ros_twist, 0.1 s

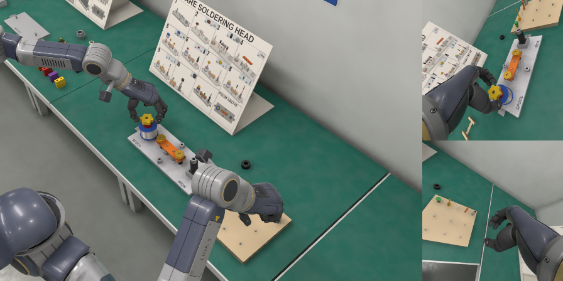R 481 -393 191, 0 1 -100, 97 -25 0, 29, tips 15 24 125, 24 69 125, 6 69 125, -10 40 66, -21 39 59. L 548 102 87, 0 1 -100, -75 67 1, 46, tips 15 -16 125, 24 -77 125, 6 -77 125, -10 -41 66, -21 -40 59. Base. Camera 11 -756 1097, 45 49 -74, 73 -68 0

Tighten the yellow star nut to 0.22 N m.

right_twist: {linear: {x: 0.000, y: 0.000, z: 0.000}, angular: {x: 0.00, y: 0.00, z: 0.00}}
right_gripper: {position: 0.030}
right_thumb: {thumb_x: 0.000, thumb_y: 0.000, thumb_z: 0.000}
right_index: {index_x: 0.000, index_y: 0.000, index_z: 0.000}
right_middle: {middle_x: 0.000, middle_y: 0.000, middle_z: 0.000}
right_ring: {ring_x: 0.000, ring_y: 0.000, ring_z: 0.000}
right_little: {little_x: 0.000, little_y: 0.000, little_z: 0.000}
left_twist: {linear: {x: 0.000, y: 0.001, z: -0.008}, angular: {x: -0.07, y: 0.02, z: 1.39}}
left_gripper: {position: 0.046}
left_thumb: {thumb_x: 0.000, thumb_y: 0.000, thumb_z: 0.000}
left_index: {index_x: 0.000, index_y: 0.000, index_z: 0.000}
left_middle: {middle_x: 0.000, middle_y: 0.000, middle_z: 0.000}
left_ring: {ring_x: 0.000, ring_y: 0.000, ring_z: 0.000}
left_little: {little_x: 0.000, little_y: 0.000, little_z: 0.000}
cmd_vel: {linear: {x: 0.000, y: 0.000}, angular: {z: 0.00}}
